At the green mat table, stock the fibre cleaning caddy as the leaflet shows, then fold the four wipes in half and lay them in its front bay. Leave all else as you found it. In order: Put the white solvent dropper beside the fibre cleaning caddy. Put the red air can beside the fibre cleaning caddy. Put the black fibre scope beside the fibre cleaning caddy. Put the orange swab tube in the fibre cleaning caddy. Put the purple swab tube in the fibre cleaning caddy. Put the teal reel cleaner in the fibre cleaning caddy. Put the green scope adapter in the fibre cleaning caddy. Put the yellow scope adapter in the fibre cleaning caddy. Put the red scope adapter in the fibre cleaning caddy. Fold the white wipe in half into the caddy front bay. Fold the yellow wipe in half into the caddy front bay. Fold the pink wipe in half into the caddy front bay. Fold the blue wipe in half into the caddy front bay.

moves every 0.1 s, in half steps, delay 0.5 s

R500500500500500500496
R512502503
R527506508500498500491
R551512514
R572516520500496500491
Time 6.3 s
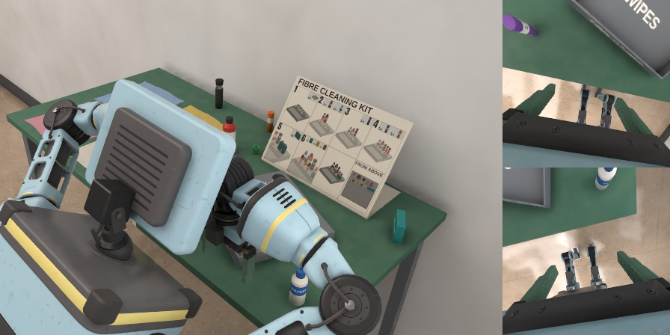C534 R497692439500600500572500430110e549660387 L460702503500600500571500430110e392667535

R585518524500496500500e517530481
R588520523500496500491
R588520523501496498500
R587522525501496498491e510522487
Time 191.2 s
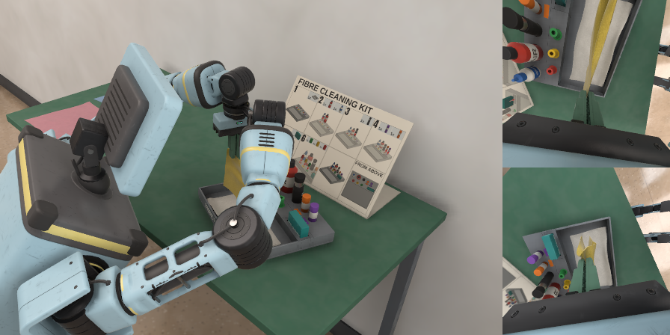C534 R517690501500600500409500458002e505663429 L500691542500600500409500458002e438665578

R526504511 L526504511
R526508511501502498500 L526504511500502500500
R526510509 L526508509
R525512509 L525512509
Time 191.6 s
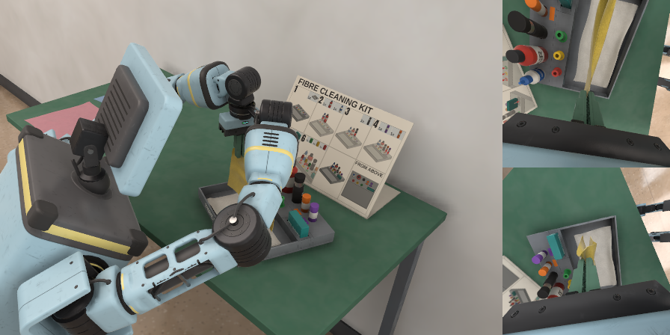C534 R521691502499600500409500459002e504664431 L504692543500600500409500459002e439666577

R522516510 L522516510
R518520508 L518520510
R513524506 L515524506
R509526504 L512524503501502498500
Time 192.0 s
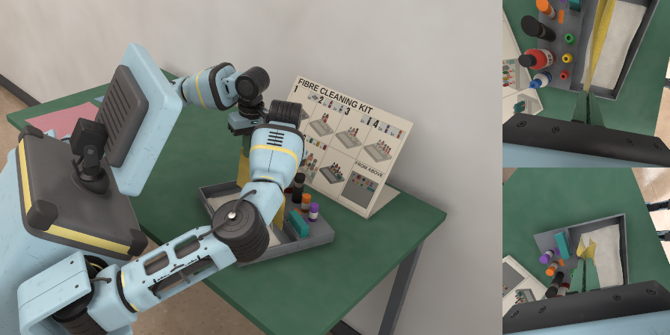C534 R527693504500600501409500460002e504665435 L509693546500600499409500460002e443666573

R501526498500502496500 L502524501502502495500
R491522496503502493500 L491522496503500493500e484504526
R482516492505500489500 L484518493504500491500
R478514490505500489500 L480514491505500489500
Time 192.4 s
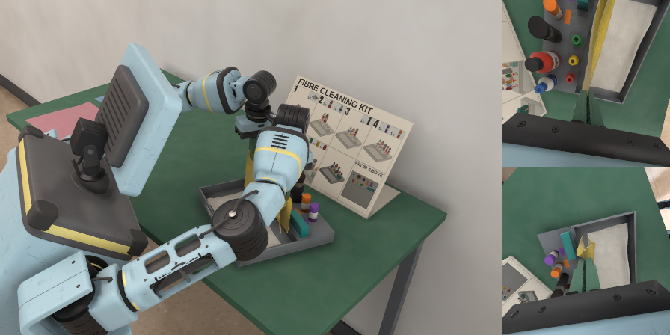C534 R532697506500600501409500460002e504668438 L514698548500600500409500460002e445669571

R480514491505500489500 L478516490505500489500
R482514492505500489500 L479514493505500489500
R482516492505500489500 L481516494506500487500
R480516491506500487500 L482516492506500487500
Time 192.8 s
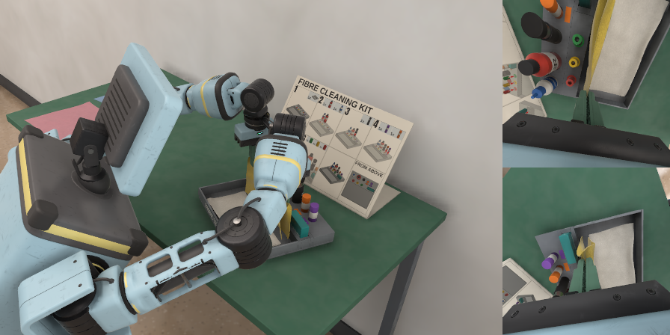C534 R530702506506600502408506460002e506669433 L513702547505600502408505460002e443670576

R482516492506500487500 L482516492506500487500
R482516492506500487500 L482516492506500487500
R482516492506500485500 L482518492506500487500
R482516492506500485500 L482516492506500487500
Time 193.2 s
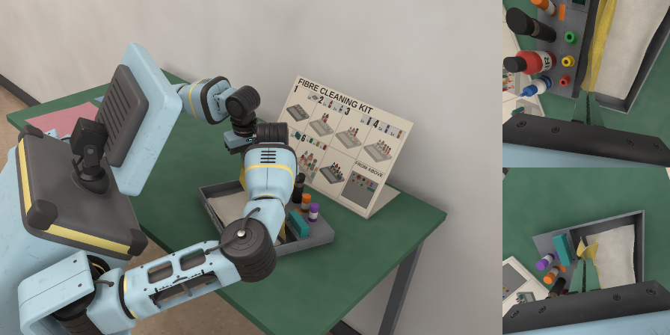C534 R526705504514599506409516461002e508670426 L509706545514599506409516461002e438672582

R482516492506500487500 L482516492506500487500
R484516493506500487500 L482516492506500485500e483500514
R484514493506500487500 L483516495506500485500e480498515
R482514492506500485500e498494484 L482514492506500485500
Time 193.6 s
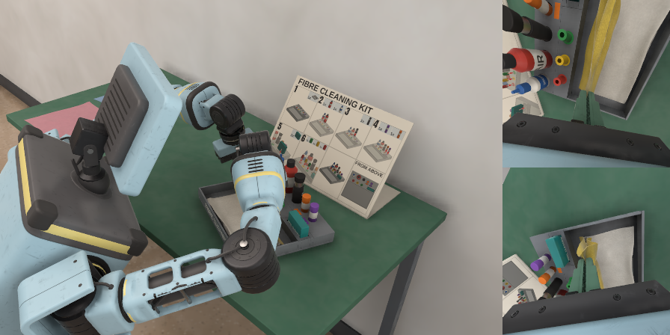C534 R522708502523597510411525461002e509671421 L505709543523597510411525461002e435673586

R482514492506500485500 L482514492506500485500
R482516492506500485500 L484516493506500485500
R484516493506500485500 L484516493506500485500
R484516493507500484500 L484516493506500485500
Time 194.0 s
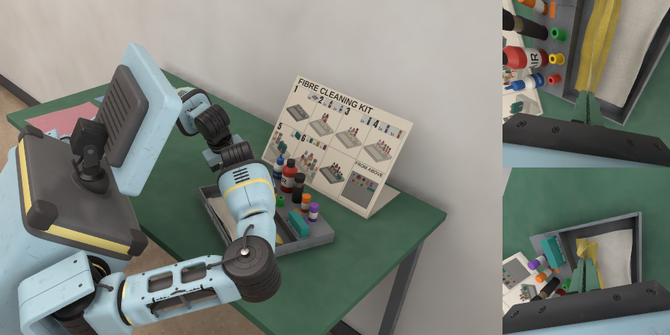C534 R518712500535593515415538463002e510672416 L501713541535592515415538463002e430674590

R484516493507500484500 L484516493507500484500
R484516493507500484500 L484516493507500484500
R484516493507500484500 L482516492507500484500
R482514492507500484500 L483516495507500484500
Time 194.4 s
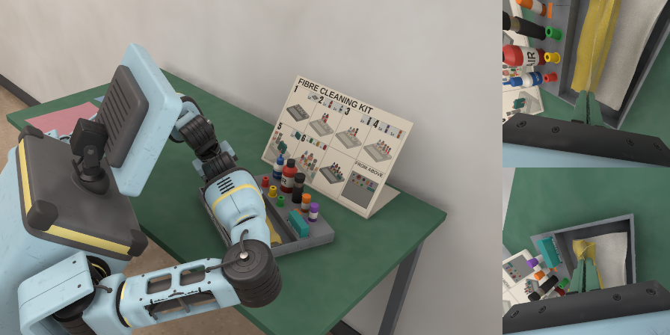C534 R514715499544588519419548465002e510671413 L497716540544588519420548465002e428675592

R484514493507500484500 L485516495507500484500
R487512494505500485500 L487512494506500487500
R489510495502500490500 L489510495506500492500
R493506497502500495500 L493506497505500493500
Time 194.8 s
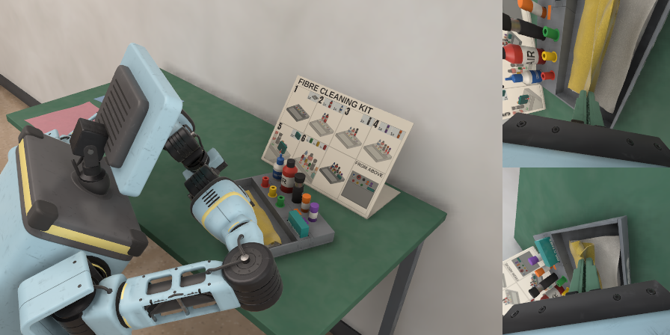C534 R511719497554580524426559468002e510672412 L494719538555580523426559468002e427676593

R496504498502500496500 L496504498502500496500
hold
hold
hold
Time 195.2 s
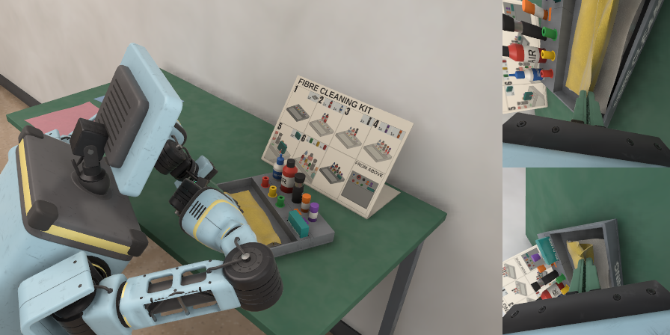C534 R508722496563572528434569471002e510673413 L490722537563573527433569471002e427678594

R500500500500500500512 L500500500500500500512
hold
hold
hold
hold
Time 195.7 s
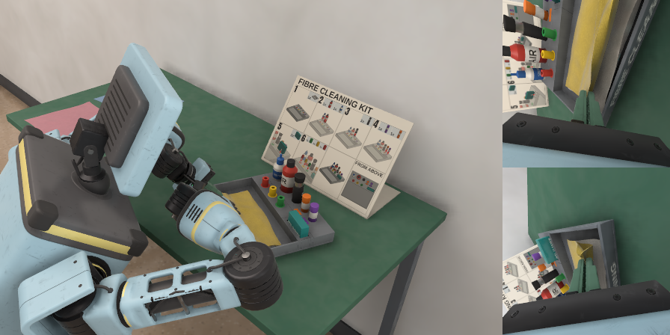C534 R507722495565571528435571472002e510673414 L490723537565571528435571472002e427678594

hold
R495494498 L495494498
R489486495500500500503 L487486494500498500503
R484476493499500502500 L481476494499498502500e495478496
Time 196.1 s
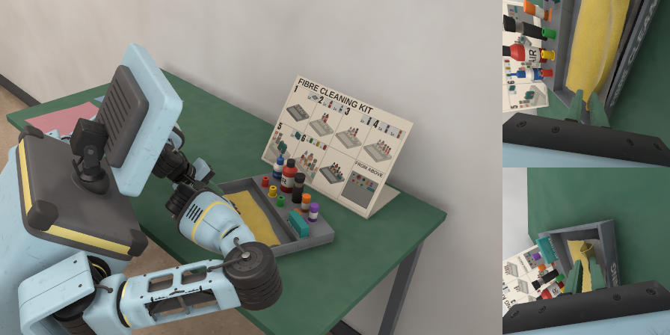C534 R507722495565571528435571472014e510673414 L490723537565571528435571472014e427678594

R482468492498502505503 L480468491498500505504e491470496
R487464494494502515500 L487466494494500515500
R495466498490500524503 L496464500490500524504
R502466501487500529500e494484489 L500466500487500529500
R504468502486500531503e494484493 L502466501487500529500
R504470502487500529500 L504470502487500529500
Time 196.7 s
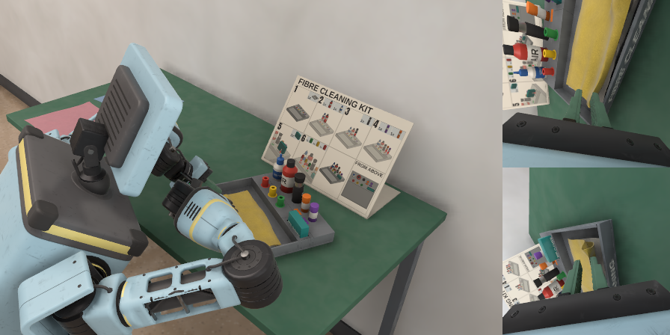C534 R504718494564572528434570471021e509670413 L487719536564572528434570471020e426674593

R504472502489500530500 L504472502487500529504
R504478502489500530500 L505478502487500529500
R505480502487500529504 L506478501487500529500
R507480503487500529500 L505480502486500531500
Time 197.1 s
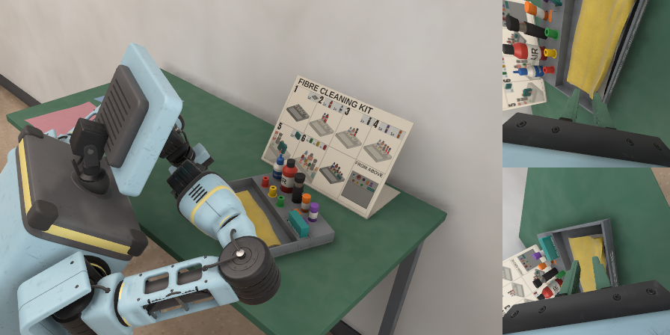C534 R503711494550584521423554467027e508666412 L486711535550584522423554466024e425670593

R507480503487500529500 L507480503487500529503
R507484503488500527500 L507482503488500527500
R505486502490500524500 L505486502490500524500
R504488502492500518500 L504490502492500518500
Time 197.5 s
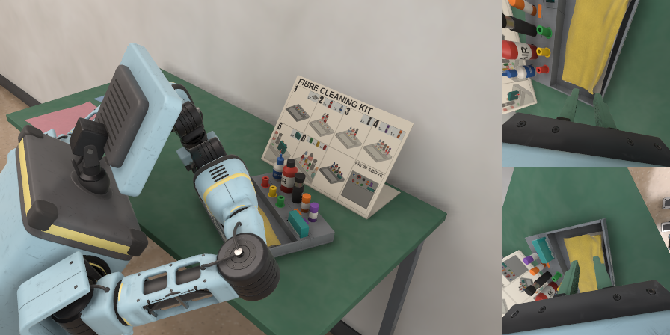C534 R504705494529595513413532463031e508666414 L487705536529595513413532462028e427669590

R504492502494500513500 L502492501495500511500
R502496501 L502494501498500505500
hold
hold
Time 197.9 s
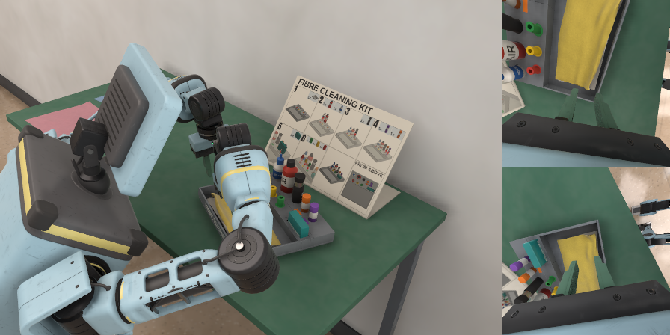C534 R505701495510599505409511461031e508667418 L488702536510599504409511460031e431669587

hold
B500501500
B499502501
B499505502
